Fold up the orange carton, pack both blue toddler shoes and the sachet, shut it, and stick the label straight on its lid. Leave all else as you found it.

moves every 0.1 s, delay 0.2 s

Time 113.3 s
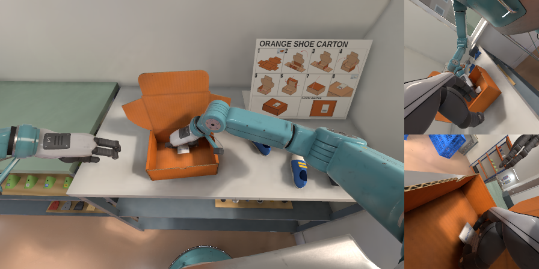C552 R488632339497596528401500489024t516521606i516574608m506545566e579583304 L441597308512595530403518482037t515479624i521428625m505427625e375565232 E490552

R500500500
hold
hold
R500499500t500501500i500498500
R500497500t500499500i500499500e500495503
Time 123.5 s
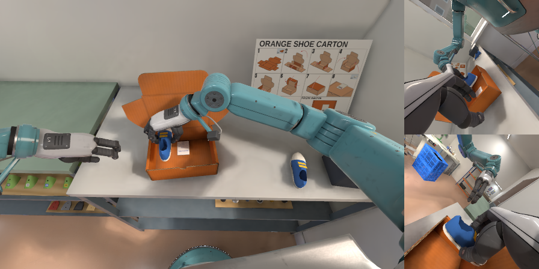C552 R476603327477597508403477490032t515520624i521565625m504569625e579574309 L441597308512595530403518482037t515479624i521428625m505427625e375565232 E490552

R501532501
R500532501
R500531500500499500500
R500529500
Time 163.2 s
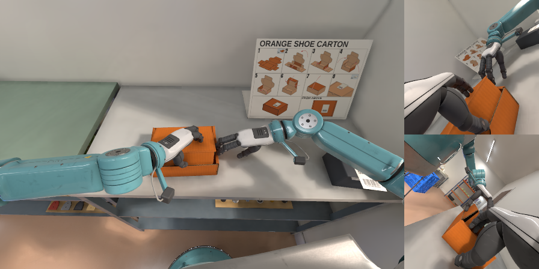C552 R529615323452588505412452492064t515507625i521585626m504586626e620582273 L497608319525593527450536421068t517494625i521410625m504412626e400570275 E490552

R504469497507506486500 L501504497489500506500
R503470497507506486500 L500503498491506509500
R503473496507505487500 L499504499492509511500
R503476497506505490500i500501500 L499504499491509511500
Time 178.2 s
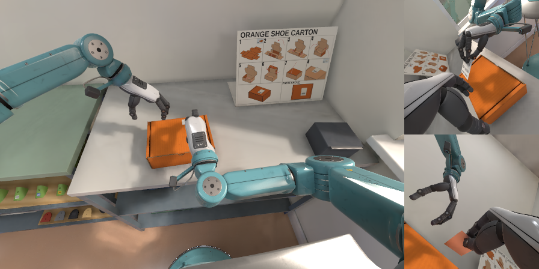C552 R495598339486550585492414550000t515538624i521549625m504551625e577595293 L462601349487599497402486484075t515498625i521408625m504409626e409548288 E490552

hold
hold
R500500500
R500501500t502508497i500495498m500498499
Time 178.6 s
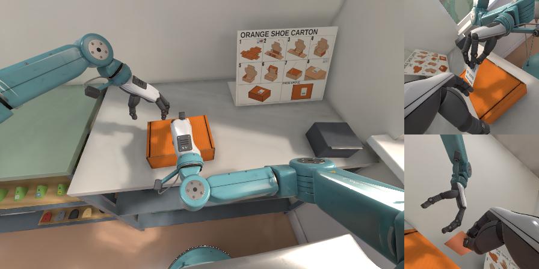C552 R488598338486550585492414550000t515538624i521549625m504551625e570597293 L462601349487599497402486484075t515498625i521408625m504409626e409548288 E490552

R500505500495503501500t501503499i500499499m500499499
R501510501489505502500t500499500i500501500m500501500 L502501500501500501500
R501513501487506503500t500499500i500502501m500502500 L516503501503501501500
R501513500488506503500t500499500i500504501m500503500 L530507501505501501500
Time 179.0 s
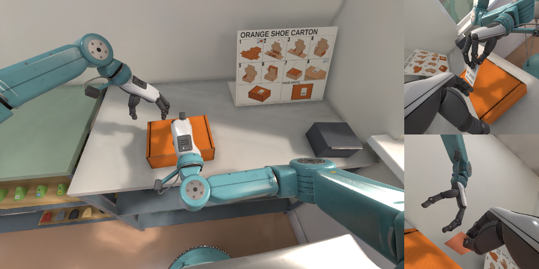C552 R488599338486553584493415552000t515537624i521548625m504551625e570597293 L462601349487599497402486484075t515498625i521408625m504409626e409548288 E490552

R501513498491505502500t500498500i500506501m500503500 L533513500505501501500
R501512497495503501500t500495500i500512502m500507500 L527517498504501501500e511505505
R501512496t501492500i500513501m500507501 L517518497e507505503
R501511496499500500500t501492500 L508515498
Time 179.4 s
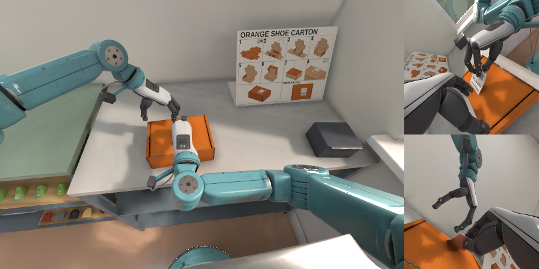C552 R488605338491565575501425566001t515536624i520548625m504554625e566600290 L471604350485599503402486484075t515498625i521408625m504409626e413549290 E490552

R501507497t501494500i501509500 L502513498
Ri501503499m500502500 L500511499
L500507499
Rt500499500i500499499
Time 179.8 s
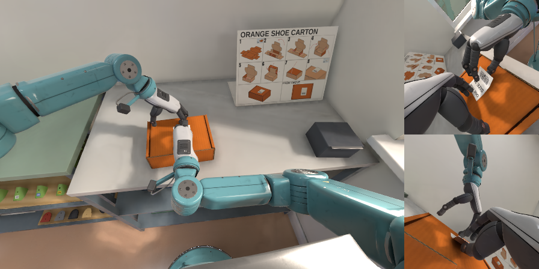C552 R489609336491567574501426568018t515527624i521561626m504560626e566601288 L476610349484599505402485484075t515498625i521408625m504409626e415551290 E490552

Rt499500500
R499500500
Rt499501500 Lm500499500
R499500501498501500500t500502500
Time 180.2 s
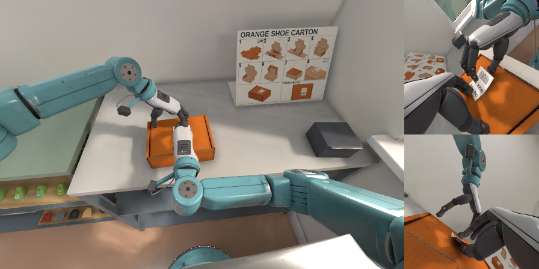C552 R489609336491567574501426567020t515526624i521561625m504562625e566601288 L476611349486599505402487484074t515498625i521409625m504409626e415552290 E490552

R499500502494501500500 Li501498501
R499500502491500499500t501502500e497496504
R499500501489500498500
R500499500489500498500t501501500 Li501497500
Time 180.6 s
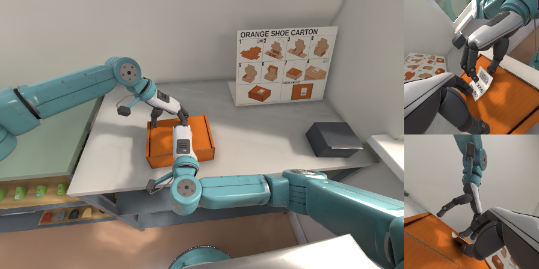C552 R489609336492570571502429570019t514528624i521561625m504562625e565601288 L476611349486599505402487484074t515498625i521410625m504408626e415552290 E490552

R500499500490500499500
R500499499492500499500t501500500
R500500500t501501500 Li501496499
Rt500502500
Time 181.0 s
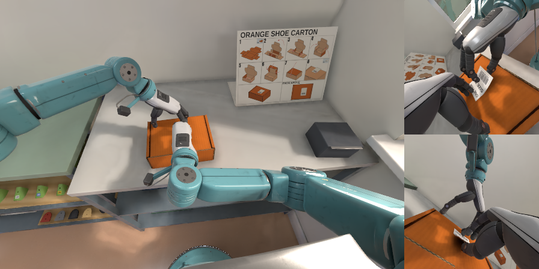C552 R489610336493580560500440580017t515530624i521561625m504562625e564600289 L476611349486599505402487484074t515498625i521410626m504408626e415552290 E490552

hold
hold
Rt500501500
R501500499
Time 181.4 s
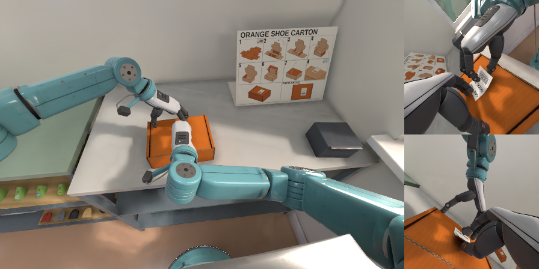C552 R489610336494582557500443582016t515531624i521561625m504562625e564600290 L476611349486599505402487484075t515498625i521409625m504408626e415552290 E490552

R503500493501500500500e502506493 Li500496500
R507500488503500501500e506511485
R516499489506500501500e516513480
R524498494509498502500e528510481 Li501496499
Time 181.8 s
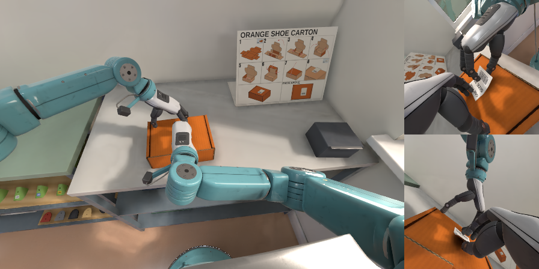C552 R489610334494582557500443582015t515532624i521561625m504562625e564601288 L476611349486599505402487484075t515498625i521409625m504408626e415552290 E490552

R528499500510494502500e542502489 Li501496499
R527500505510490503500
R523501508510487504500
R519502509508486504500
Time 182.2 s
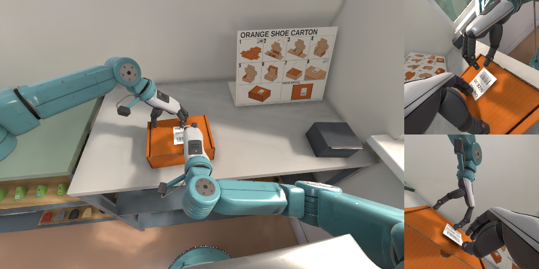C552 R497609332490575566498434575015t515532624i521561625m504562625e575604282 L476611349486599505402487484075t515498625i521409625m504408626e415552290 E490552

R512506506504491502500
R506510503 Li501495500
R502511501499500500500 Lm500500499
R501510501497500499500
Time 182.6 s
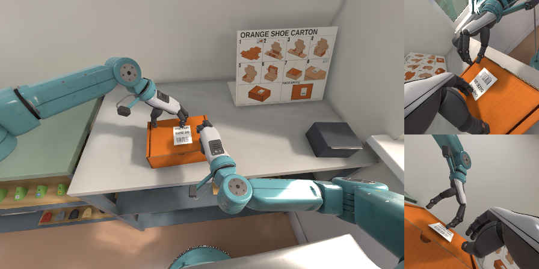C552 R505609335475566570490426566015t515532624i521561625m504562625e593599282 L476611349486599505402487484075t515498625i521409625m504408626e415552290 E490552

R500511501496500498500
R500512502496500498500t499495502
R500511503t499491503 Lm500500501
Rt498487504
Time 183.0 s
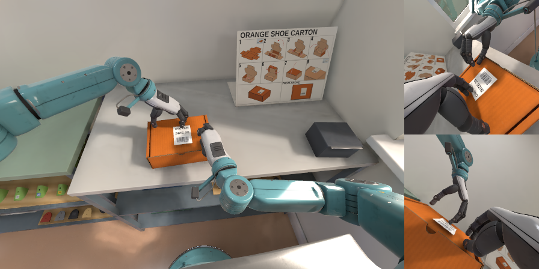C552 R505613335475568568489428568008t516539622i521561625m504562625e594599281 L476611349486599506402487484075t515498625i521408625m504408625e415552291 E490552

Rt498483504
Rt498481505 Li501497500
Rt497479505
Rt497477505
R500509502t497475505
R500511502t497473504 L497505497498500501500
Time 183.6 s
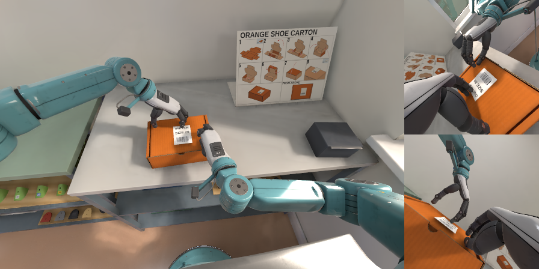C552 R505613335475569567488429569005t516542622i521561625m504562625e594599281 L476611349486599506402487484075t515498625i521408625m504408626e415552291 E490552

R500512502t497472504 L492504490496500501500
Rt496470504 L496504489496500501500i502498500
R500512502t496468504 L508504495i502501500
Rt496466504 L518504497i501502500
R501513503t497465504 L523504494i500501500
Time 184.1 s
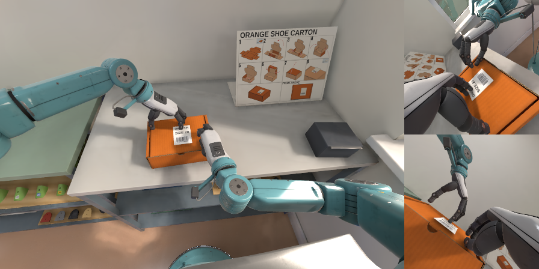C552 R505613335474569568489428569006t516541622i521561625m504562625e594599281 L474611347486599503402487483078t515498625i522404625m502406625e413552290 E490552

Rt497464504 L516504491m502498500
Rt496462504 L506504485
Rt496461503 L494504484i500498500
Rt496460503 L484504489e483497492
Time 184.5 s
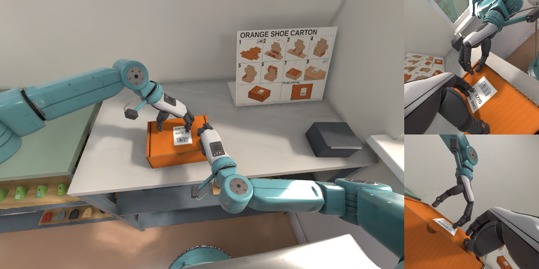C552 R505613335474569568489428569007t516539622i521561625m504562625e594599281 L482611344486599502402487483074t515498625i521409626m504410625e416553291 E490552

Rt495460502 L479504492m500499500
Rt495459502 L478504491i500501500
Rt495458502 L485504488m500502500
Rt495457501 L496504484i500502500
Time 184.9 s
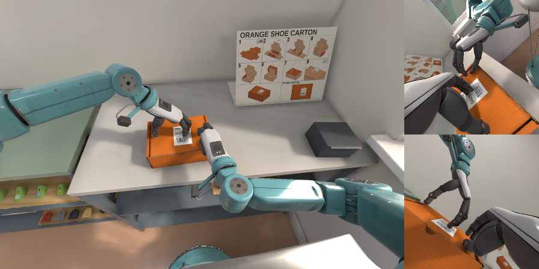C552 R505612335474569568489428568009t516538623i521561625m504562625e594599282 L479611340486599503402487484077t515498625i521407625m505406625e409552288 E490552

L507504486i500502500m500502500
L516504493i500502500m499501500
Rt495459501 L521504500
L523503503
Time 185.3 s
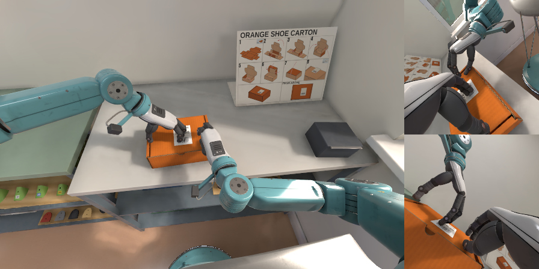C552 R505612335474568568489428568010t516536623i521561625m504562625e594599282 L476611333486599502402487484075t515498625i521409625m505408625e405552285 E490552

R501513500 L517498504i501497500m500500501
R501507500500500498500 L508489503i501494500m500499501
R502498500502500499500 L500481502e499486502
R503489499502500500500 L498479500i500499500
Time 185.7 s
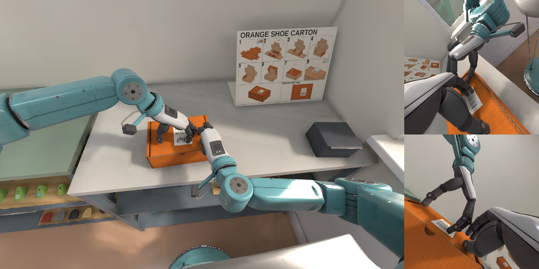C552 R505612335474569568489428568011t516536623i521561625m504562625e594599282 L484611333486599502402486484073t515498625i521411625m504409625e411552289 E490552

R505484499501500500500t495468500 L499485499
R506483500t496478499 L499493500
R505487501t497492499
R502492501t500510500
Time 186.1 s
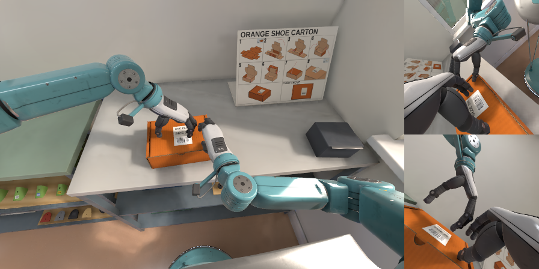C552 R506606335474566570489426566037t514510626i521561625m504562625e595598282 L484604333485599502402486484075t515498625i521408625m504409626e410547289 E490552

Rt503527500
Rt504528499
R500501500t503520498
Rt501510499
